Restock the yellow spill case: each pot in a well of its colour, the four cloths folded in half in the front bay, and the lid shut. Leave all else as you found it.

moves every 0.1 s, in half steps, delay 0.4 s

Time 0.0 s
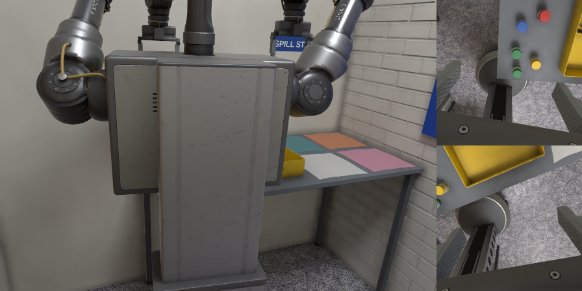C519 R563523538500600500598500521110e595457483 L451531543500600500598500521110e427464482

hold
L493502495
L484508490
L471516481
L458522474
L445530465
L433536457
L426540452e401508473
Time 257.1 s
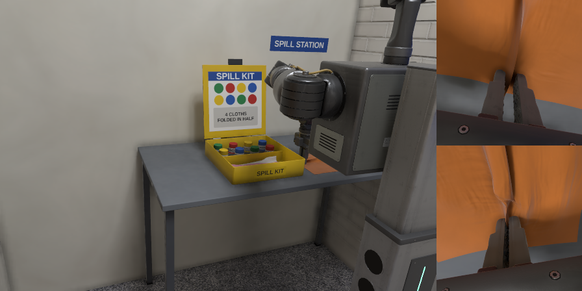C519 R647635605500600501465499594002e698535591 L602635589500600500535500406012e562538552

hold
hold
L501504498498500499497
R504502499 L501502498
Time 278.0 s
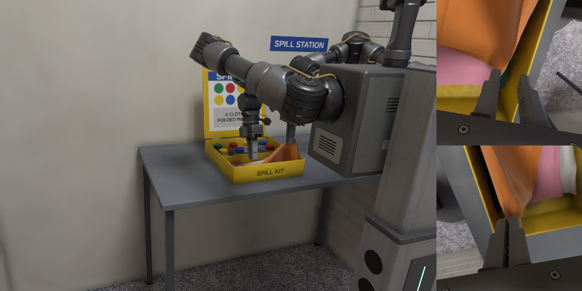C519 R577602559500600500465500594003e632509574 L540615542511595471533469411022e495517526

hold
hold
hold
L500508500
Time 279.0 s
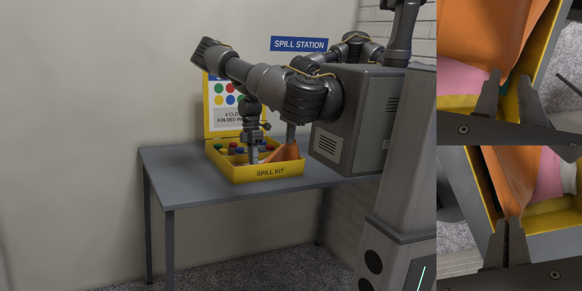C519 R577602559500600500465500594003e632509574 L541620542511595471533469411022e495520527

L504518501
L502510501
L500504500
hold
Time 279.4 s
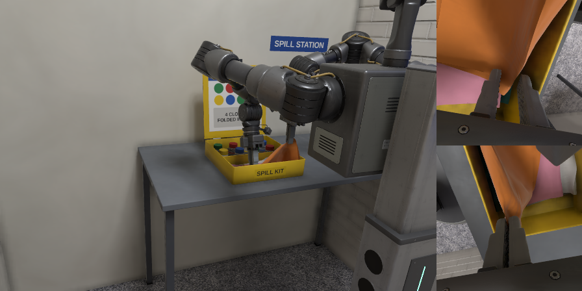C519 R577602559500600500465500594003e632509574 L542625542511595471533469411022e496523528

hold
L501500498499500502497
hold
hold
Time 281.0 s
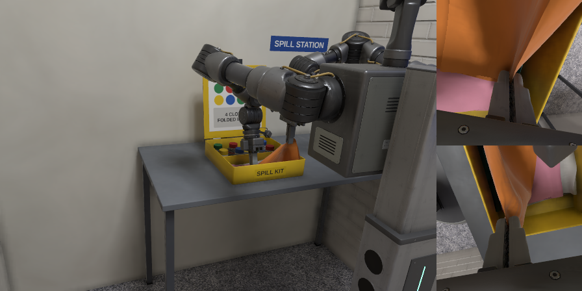C519 R577602559500600500465500594003e632509574 L542628542511595471533469411003e496525529

hold
hold
hold
hold
hold
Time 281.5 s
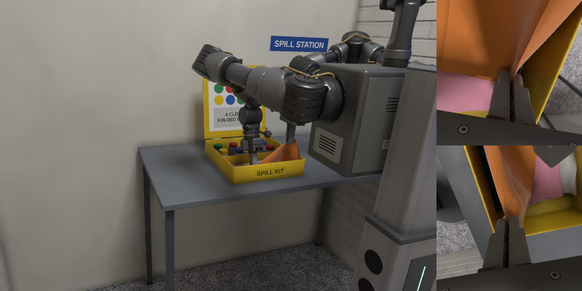C519 R577602559500600500465500594003e632509574 L542628542511595471533469411002e496525529

R499498502 L495488502502500505500
R499498504499500502500 L489476502505500508500
R498498506499500504500 L484464503507502511500
R498498506498500506500 L480460503508502513500e506456494
R497498509498500506500 L479456505510502514500e507452492
R495498513499500504500 L478456507510502514500e508452490
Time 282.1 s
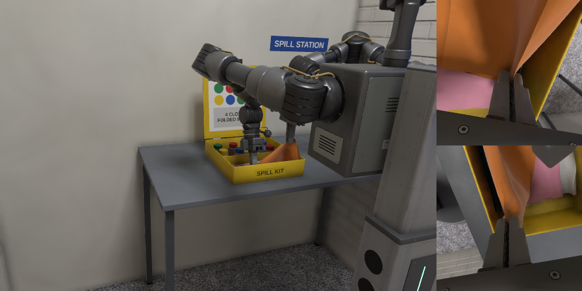C519 R577602559500600500465500594003e632509574 L542626542509595472533470410003e496525529

R495496515498500506500 L479456511508502513500e509458493
R491496518498500506500 L478454513506502513500
R492494523497500508500 L481452518506502513500
R491494524497500508500 L481452523506502513500
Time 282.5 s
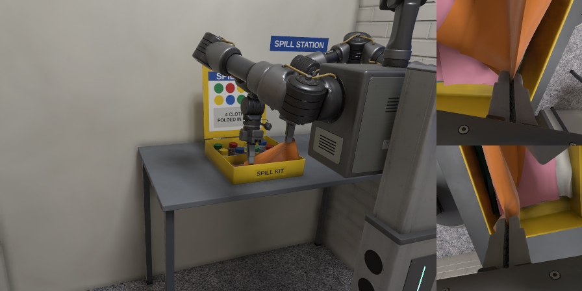C519 R577602561496600498465500594003e634509576 L538618543500598478534479408003e497516528

R488492528497500508500 L482452527506500513500
R487494529497500508500 L482456527506500513500
R483496534498500506500 L480462533507500511500
R481496540498500506500 L478470539507500511500
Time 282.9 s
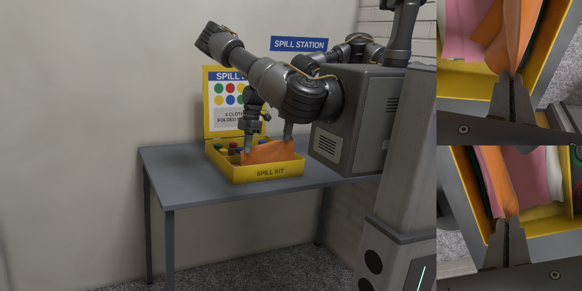C519 R575601565492600497465500594003e637510577 L533608546491598483535487407003e499508526

R479496546 L476480542505500508500
R480498550501500504500 L479486546504502506500e522488510
R480500548501500504500 L480490548504502506500
R481500546 L482492544504500506500
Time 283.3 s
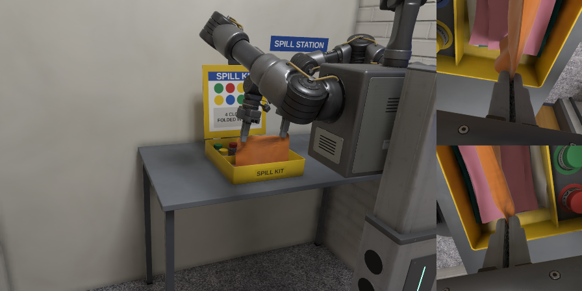C519 R572600571487599495465500594003e639511579 L529599553483598488535495407003e502501525

R483500541499500502500 L485496537
R486500533 L487498531
R488500528 L489498526
R489500524 L491498520
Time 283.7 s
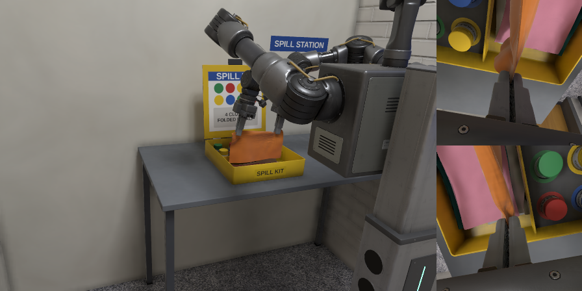C519 R568599582484599494465500594003e638512579 L525597563478597491535499406003e507498527

R495500513 L496498511
L499500504
R500500500
hold
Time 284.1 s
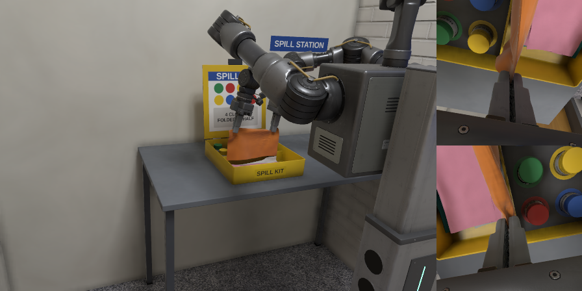C519 R565599589484599494465500594003e635514578 L522596569477597491535500406003e509499529

hold
hold
hold
hold
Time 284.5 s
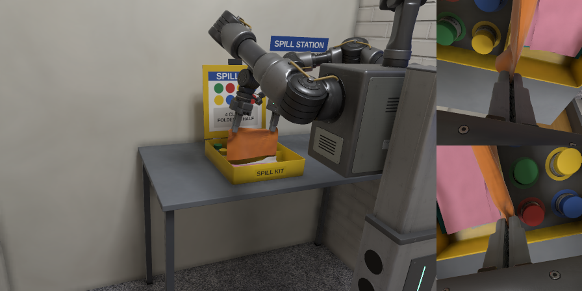C519 R564599590484598494465500594003e634514577 L522596570477597492535500406003e510500530

hold
hold
hold
hold
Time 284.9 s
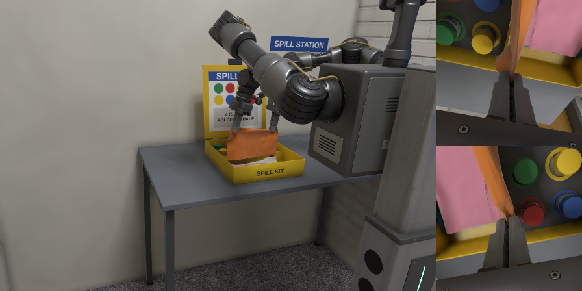C519 R564600590484598494465500594003e634514577 L522596570477597492535500406003e509500530

hold
R501500498499500502500 L500500500499500504500
R501500496499500504500 L501500498498500506500
R503500497499500504500 L501500498497500508500
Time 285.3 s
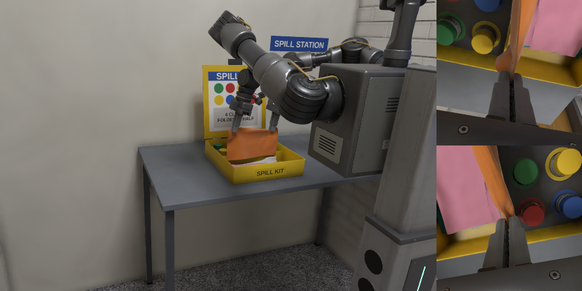C519 R564600590484599494465500594003e634514577 L522596570477597492535500406003e509500530

R503500497499500504500 L501498498497500508500
R502502494498500506500 L501500498497500508500
R502502494498500506500 L501500498497500508500
R502502494498500506500 L501500498497500509500
L501500498497500509500
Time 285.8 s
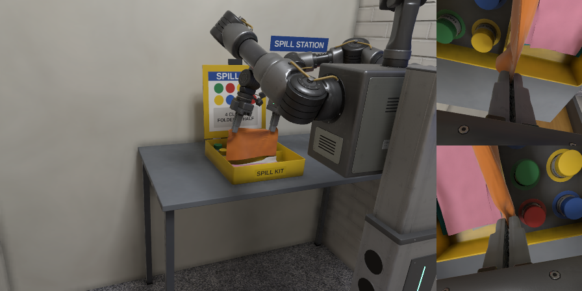C519 R564600589482598493465500594003e636515578 L522596570474596490535500406003e512500531

R502500494497500503500 L501500498497500508500
R502500494498500506500 L499500497497500508500
R502502494498500506500 L499500497497500508500e523494508
R501502496499500504500 L501500498497500508500e527490508
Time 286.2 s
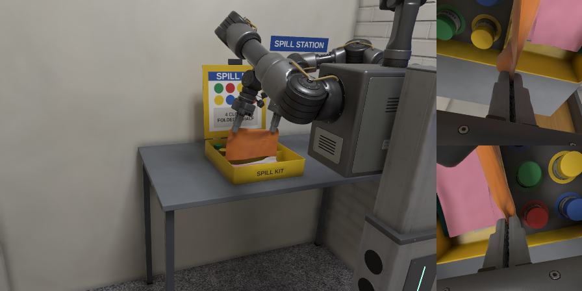C519 R565600588478597492465500594003e639516580 L522596569469594488535500406003e515500533

R501500498e504494499
hold
hold
hold
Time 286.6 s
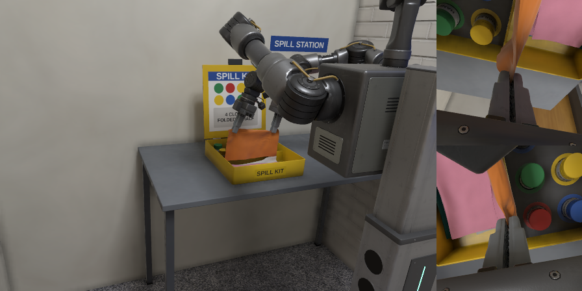C519 R565600587475596491465500594003e642517582 L522596569463592486535500406003e519500535

hold
hold
hold
hold
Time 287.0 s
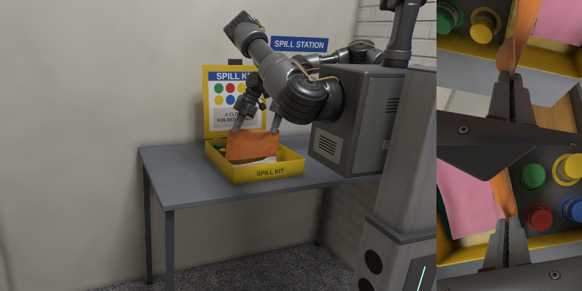C519 R565600587474596490465500594003e642516582 L522596569462591486535500406003e522499536

R502508494 L502508494
R507518488 L506520489
R508526484503500503500 L507530486504500501500
R509530482509500505500 L509534482506500502500
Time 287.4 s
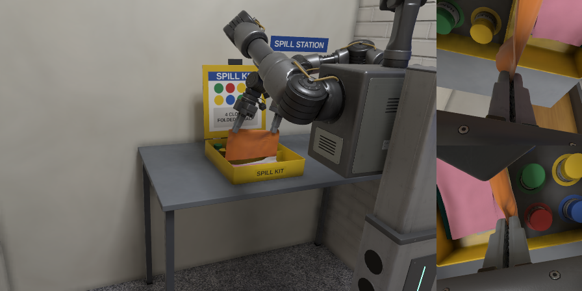C519 R565600587474596490465500594003e642516582 L522596569462591486535500406003e522499536

R510532478511500504500 L510534478508500503500
R510532474511500504500 L509534476509500503500
R508526477511500504500 L509530476509500503500
R507522481513500505500 L508526477509500503500
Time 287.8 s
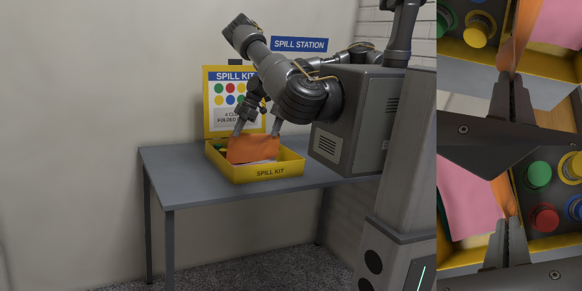C519 R566604585473596492465498594003e644518583 L523601567461591487535502406003e521501536

R509520482515500505500 L507522479509500503500
R509518480515500505500 L507520479509500503500
R509518480515500505500 L510520478509500503500e506508506
R507518479515500505500 L511522476509500503500e510508508
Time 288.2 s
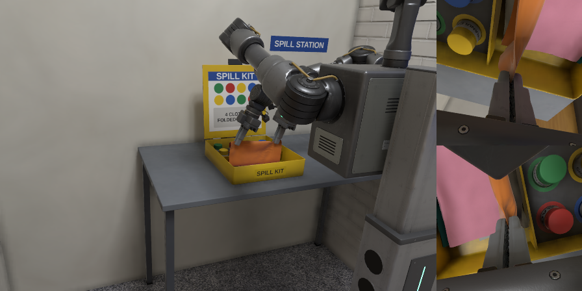C519 R568610580470596500465489593003e646521585 L525608562459591493535509407003e518504537

R507518479515500505500 L509522476509500503500
R507518479513500505500 L508520477509500503500
R508520477513500505500 L508520477508500503500
R510520478515500505500 L508522477508500503500
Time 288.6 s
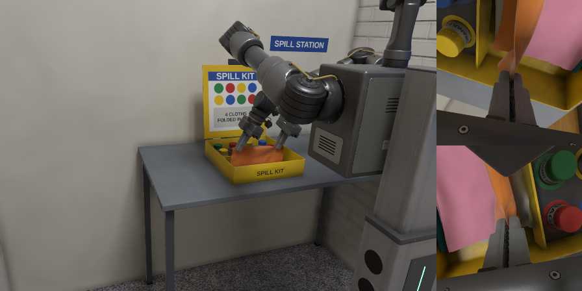C519 R570615576467594511466477591003e646523585 L526612557457590500535516408003e518507538

R510518478514500507500e479508493 L509522476509500503500
R507516479514500507500 L511520476509500505500
R507518479515500505500 L511522476509500505500
R508520477515500505500 L510522478509500503500
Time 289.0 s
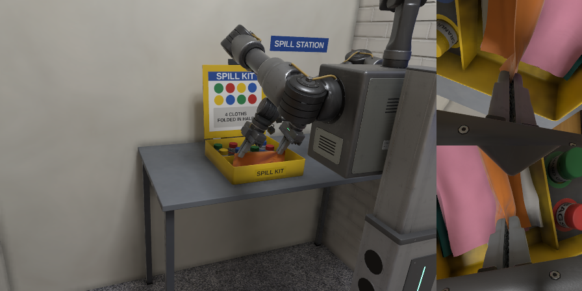C519 R571619571463591520467467588003e644525584 L528617553455589505534523409003e520510540

R507516481513500505500 L507518481509500503500
R505512485509500503500 L505514485508500503500
L504508489
R503502497502500501500
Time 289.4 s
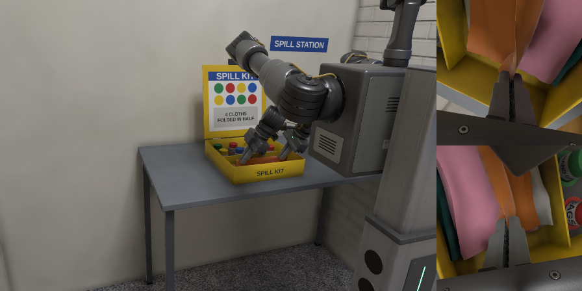C519 R573622567459586530469456584003e639527583 L530621548452587511533530411003e524514543

hold
hold
R500500500500500500531 L500500500500500500525
hold
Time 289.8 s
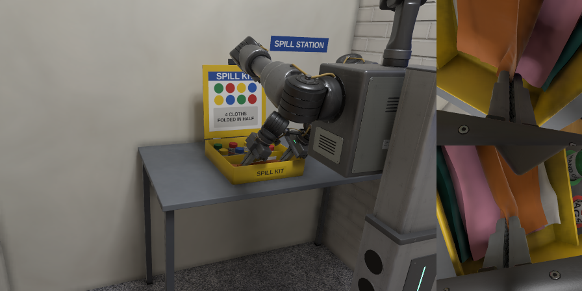C519 R574624565457583535470450581003e634530581 L531624545451586515533534412003e528519546

R500500500
hold
hold
hold
hold
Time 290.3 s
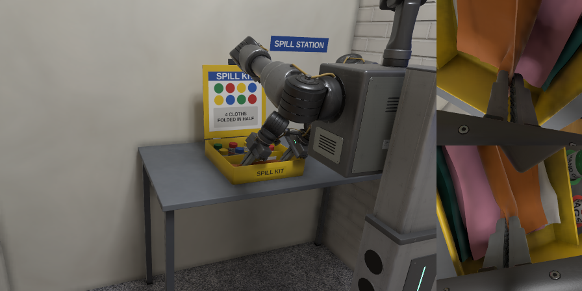C519 R574625564457583535470450581003e634530581 L531624545451586515533534412013e528518546

hold
hold
hold
hold
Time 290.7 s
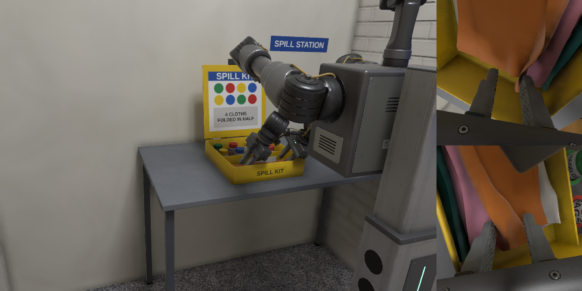C519 R574625565457583535470450581034e634530581 L531624545451586515533534412028e528519546

hold
hold
R503492497 L504492499e511486500
R507486492 L510486497e523474500
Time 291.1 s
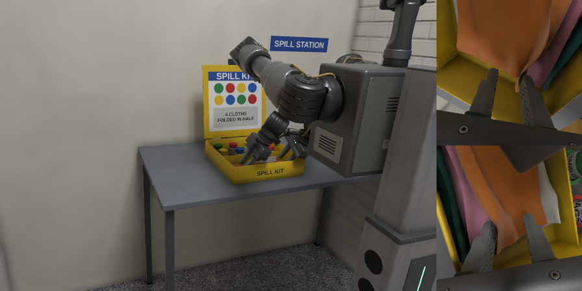C519 R574625564457583535470450581034e634530581 L531624545451586515533534412028e528519546

R510480489 L513480494e528468499
R512478490 L513478494e526470499
R512480491 L513478494e522472497
R512480491 L513480494
R512478490 L515476495
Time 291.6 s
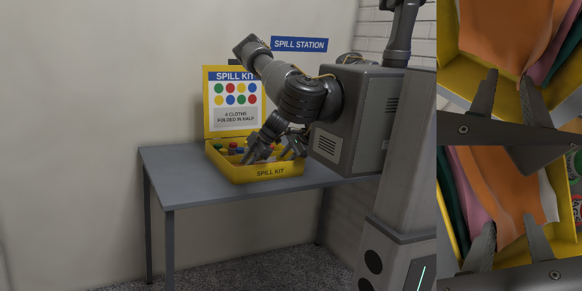C519 R575623564457583535470450581034e634529580 L532622544451586515533534412028e531516546

R514474486 L515472495
R513474488 L515472495
R512478490 L512478496
R508486496 L509486499
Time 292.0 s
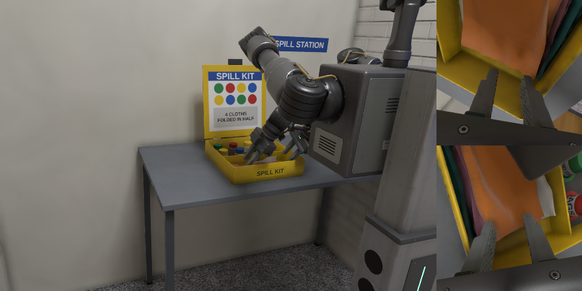C519 R577618562457583535470450581034e634524580 L535618543451586515533534412028e535510545

hold
R500500500
hold
R501500498500500500526 L500500500500502500540
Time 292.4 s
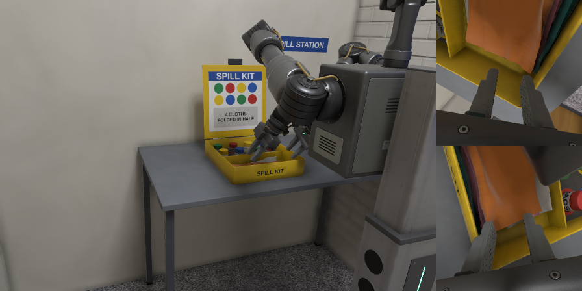C519 R580613559457583535470450581034e633519578 L538612542451586515533534412028e538505544

R504496501 L501492503500504500540
R508494503499502497500 L501484509500508500540
R513488505498502495500 L501474515499514497540
R518486504496502494500 L501466520499520497540
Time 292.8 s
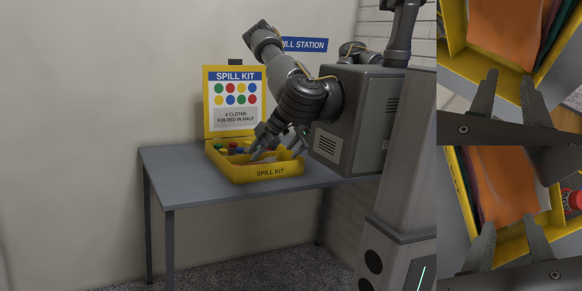C519 R580613559457583535470450581034e634518578 L538612542451586515533534412028e538504544

R521480507494502494500 L501456522499526497530
R524480511492502493500 L501450526499530497500
R526478511492502493500e535472508 L502450529499530497500
R526478511492502493500 L502448530499530497500
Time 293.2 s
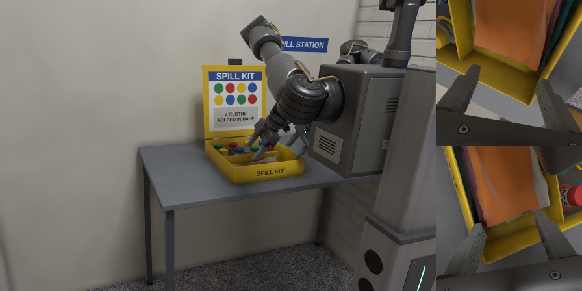C519 R582612560459585534469452582060e635517578 L538608545453586518526533409075e536501542

R526478511493500491500 L502448530498532495500
R524478511495502492500 L502448529498532495500e451460448
R524478511495502492500 L501448528499530497500
R526480510492502493500 L501448528499530497500
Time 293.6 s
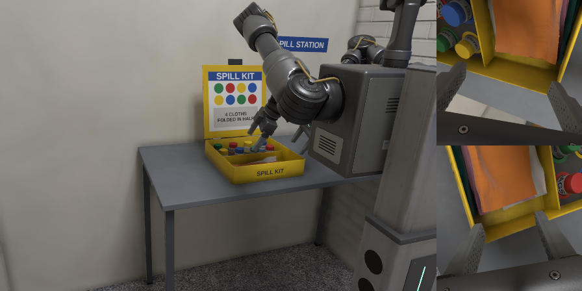C519 R587607562464588531469458585060e642512580 L538598550459587527507532406098e529492535

R528480510492502493500 L502448529499532496500
R529482513493502491500 L502448530499532496500
R528484512495502492500 L502448530497530497500
R528484510494502494500 L501450532499530497500
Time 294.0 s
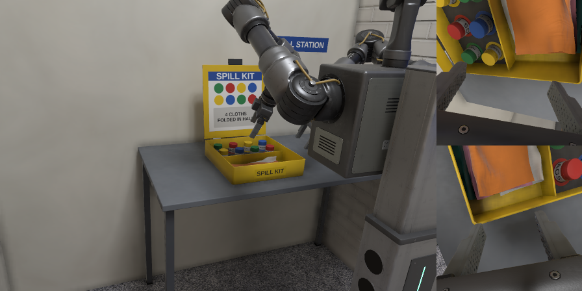C519 R592603564470592527467464587060e649507581 L539587556468589533487531406098e520484525

R532484512492502493500 L500448536500530500500
R536484513493502491500 L496444541501528504500e486484469
R538486514493502491500 L493438549502526511500e506476479
R541488515494500494500 L490432556505524517500
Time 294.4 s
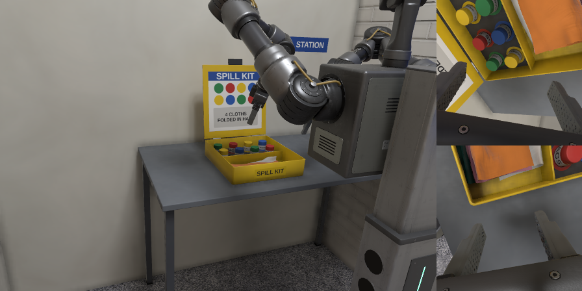C519 R598599566475594522467470589060e656503583 L539576563479590538467530411098e509480515

R543488516494500494500 L488430562504522518500
R543490516495500492500e542486500 L488432564504522518500
R543492516493502491500e540490500 L485434565506522519500
R545492516493502491500e544492501 L483434564506522519500
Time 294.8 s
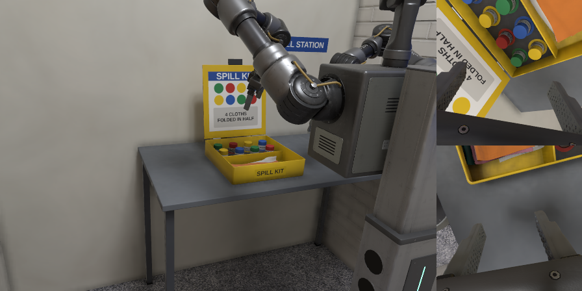C519 R605596569481597517466477591060e665501583 L538564572483589543448528420098e506477509

R548494515493500491500e544496501 L484434562506522519500
R548494515495500492500e542498500 L486434563506522519500
R548494515494500494500e542496496 L487434565506522519500
R545494516494502494500e542494496 L487434565506522519500
